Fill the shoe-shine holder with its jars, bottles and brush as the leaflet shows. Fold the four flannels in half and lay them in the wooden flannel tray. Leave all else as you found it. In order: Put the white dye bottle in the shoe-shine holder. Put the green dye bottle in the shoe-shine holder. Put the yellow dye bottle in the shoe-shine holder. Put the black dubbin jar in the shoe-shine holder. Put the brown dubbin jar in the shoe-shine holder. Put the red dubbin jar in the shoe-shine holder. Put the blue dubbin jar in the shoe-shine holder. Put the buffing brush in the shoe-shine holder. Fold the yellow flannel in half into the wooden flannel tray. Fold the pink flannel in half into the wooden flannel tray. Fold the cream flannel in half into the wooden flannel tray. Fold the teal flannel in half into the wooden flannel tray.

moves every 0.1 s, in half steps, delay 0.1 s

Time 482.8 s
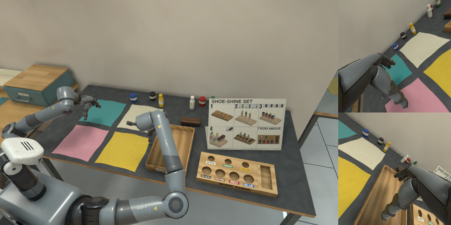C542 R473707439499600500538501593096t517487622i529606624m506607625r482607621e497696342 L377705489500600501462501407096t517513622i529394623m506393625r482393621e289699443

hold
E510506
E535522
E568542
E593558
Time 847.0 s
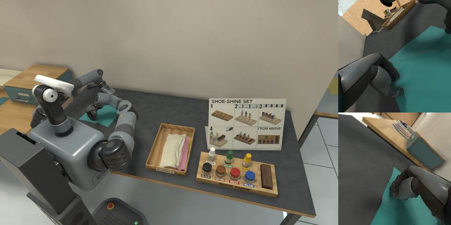C542 R360748519496600501408496539000t517541625i524553625m506551625r487540566e441679448 L382748566503600499408503539025t517488624i524445625m506448625r487460567e325684500

Rt500510497m500497498 Li499506499
Rt502523492i499491496m500492495r500500498 Lt500493500m500502499
Rt504535486i499487493m500488492r500500497 Lt501480498i499506498m500506497r500500499
Rt505537483i499484492m500486491 Lt502468493i499511495m500511493r500500497
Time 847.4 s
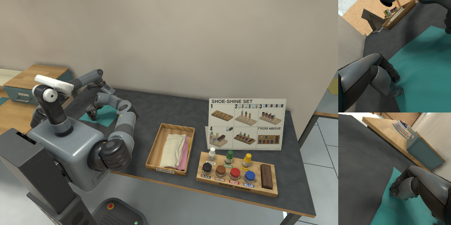C542 R360748519496600501408496538000t516542624i524551625m506548624r487540565e440679449 L382748566503600499408503539018t517486624i524451624m506453624r487460566e325684500

R500502500t505534483r500500497 Lt503462489i499515493m500514491
Rr500500497 L500500500t502472490i499513494m500510494r500500497
Lr500500497
Rr500500497 Lt503474490i499514493r500500497
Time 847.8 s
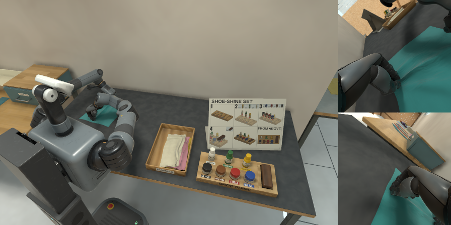C542 R360749519496600501408496538000t516546624i524553625m506548624r487540562e440679448 L382748566503600499408503539000t517469622i523455623m506459621r487460563e325684500

Lt503472489r500500497
R500500500r500501497 Lr500500497
R500494500 L500498500
R500488500r500501498 L500496500r500499498
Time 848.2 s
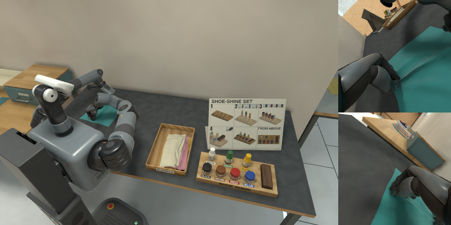C542 R360749519496600501408496538000t516546624i524553625m506548624r487541559e441679448 L382748566503600499408503539000t517469622i523455623m506458622r487460559e325684500

R500486500t503521490i499491496m500495495r500500501 L500492500r500499498e499490503
R500488500t500490500i501514501m500517501r500499505 L500488500
R502492499t500469501i503530500m500535502 L500486500r500499499
R500494500t499461500i503531499m500536501r500499506 L500488500
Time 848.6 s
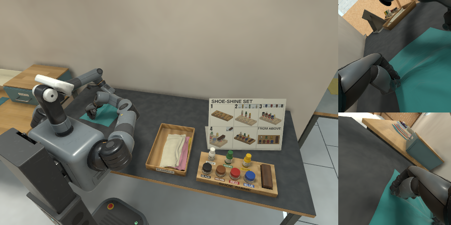C542 R360746519496600501408496538000t517545623i525559626m506555624r487541561e441677449 L382746566503600499408503539000t518468622i523454623m506459622r487459557e325682500

Rt500467500i502522499r500500505 L500490500r500498499
Ri501510499 L500494500
L500496500
hold
